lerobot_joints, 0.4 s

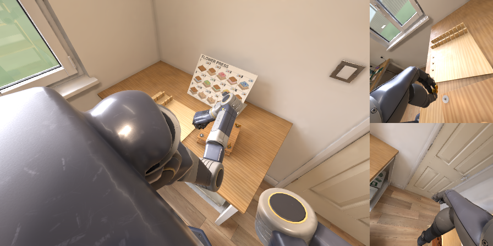R joints -46 68 81 127 -41 -98 -67, 421 -257 1134, 0 0 -100, 100 0 0, 96, tips 15 -12 123, 21 106 124, 4 106 125, -13 107 122, -28 104 102. L joints -2 35 37 69 -58 -102 93, 418 454 946, -1 1 -100, 67 -74 -1, 5, tips 14 -35 124, 24 -58 126, 6 -53 125, -10 -42 56, -22 -41 51. Torso joints 730. Base. Head 58 50. Camera 75 66 1587, 34 54 -77, 85 -53 0
{"right_j1.pos": -46.4, "right_j2.pos": 67.9, "right_j3.pos": 80.6, "right_j4.pos": 126.7, "right_j5.pos": -40.8, "right_j6.pos": -98.1, "right_j7.pos": -66.9, "right_grip.pos": 100, "right_thumb_x.pos": 14.9, "right_thumb_y.pos": -12.1, "right_thumb_z.pos": 123.1, "right_index_x.pos": 21.1, "right_index_y.pos": 105.7, "right_index_z.pos": 124.2, "right_middle_x.pos": 3.9, "right_middle_y.pos": 106.3, "right_middle_z.pos": 125.3, "right_ring_x.pos": -12.5, "right_ring_y.pos": 106.7, "right_ring_z.pos": 121.6, "right_little_x.pos": -28.2, "right_little_y.pos": 104.4, "right_little_z.pos": 102.2, "left_j1.pos": -1.8, "left_j2.pos": 34.6, "left_j3.pos": 36.9, "left_j4.pos": 69.5, "left_j5.pos": -57.9, "left_j6.pos": -101.8, "left_j7.pos": 92.6, "left_grip.pos": 5, "left_thumb_x.pos": 14.2, "left_thumb_y.pos": -35.4, "left_thumb_z.pos": 124.4, "left_index_x.pos": 24.3, "left_index_y.pos": -57.8, "left_index_z.pos": 125.9, "left_middle_x.pos": 5.6, "left_middle_y.pos": -53.1, "left_middle_z.pos": 124.9, "left_ring_x.pos": -10.2, "left_ring_y.pos": -41.8, "left_ring_z.pos": 56.2, "left_little_x.pos": -21.7, "left_little_y.pos": -41.4, "left_little_z.pos": 51.3, "t1.pos": 730.0, "forward.pos": 0.0, "left.pos": 0.0, "turn_left.pos": 0.0, "pan.pos": 57.9, "tilt.pos": 50.0}

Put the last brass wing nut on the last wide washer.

{"right_j1.pos": -46.4, "right_j2.pos": 67.9, "right_j3.pos": 80.6, "right_j4.pos": 126.8, "right_j5.pos": -40.8, "right_j6.pos": -98.2, "right_j7.pos": -67.0, "right_grip.pos": 100, "right_thumb_x.pos": 14.9, "right_thumb_y.pos": -12.0, "right_thumb_z.pos": 123.1, "right_index_x.pos": 21.1, "right_index_y.pos": 105.6, "right_index_z.pos": 124.3, "right_middle_x.pos": 3.9, "right_middle_y.pos": 106.3, "right_middle_z.pos": 125.3, "right_ring_x.pos": -12.6, "right_ring_y.pos": 106.7, "right_ring_z.pos": 121.6, "right_little_x.pos": -28.2, "right_little_y.pos": 104.3, "right_little_z.pos": 102.2, "left_j1.pos": -0.4, "left_j2.pos": 39.1, "left_j3.pos": 38.6, "left_j4.pos": 59.7, "left_j5.pos": -59.0, "left_j6.pos": -103.5, "left_j7.pos": 104.8, "left_grip.pos": 0, "left_thumb_x.pos": 16.7, "left_thumb_y.pos": -44.7, "left_thumb_z.pos": 121.6, "left_index_x.pos": 22.5, "left_index_y.pos": -50.3, "left_index_z.pos": 123.3, "left_middle_x.pos": 5.5, "left_middle_y.pos": -51.1, "left_middle_z.pos": 124.0, "left_ring_x.pos": -9.9, "left_ring_y.pos": -41.6, "left_ring_z.pos": 56.6, "left_little_x.pos": -21.1, "left_little_y.pos": -40.6, "left_little_z.pos": 51.9, "t1.pos": 730.0, "forward.pos": 0.1, "left.pos": 0.0, "turn_left.pos": 0.0, "pan.pos": 57.9, "tilt.pos": 50.0}
